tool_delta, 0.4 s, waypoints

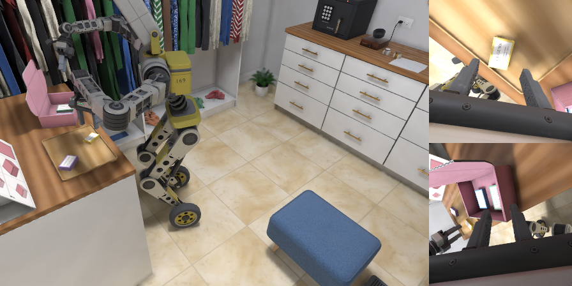R -759 668 1400, -5 75 -66, -18 64 74, 30. L -512 743 1026, -3 99 -11, -93 1 37, 64. Base. Camera 1676, 3 63 78, 100 -4 0

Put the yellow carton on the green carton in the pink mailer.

R500500500 L501500562500519500500 B500500500
